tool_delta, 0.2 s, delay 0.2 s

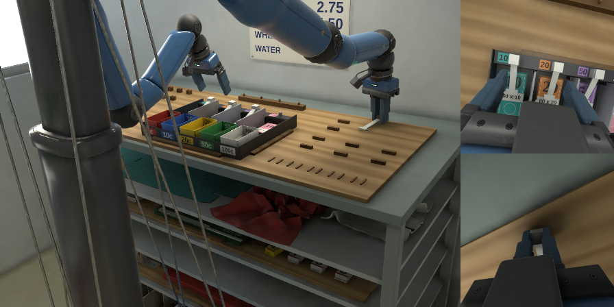R 423 481 1362, 8 99 6, 59 0 -80, 19. L -73 402 1492, 26 91 32, 79 0 -61, 94. Base. Camera 514, -2 39 92, 100 5 0

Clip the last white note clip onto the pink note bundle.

R502500477500500500481 L500500500 B500500500
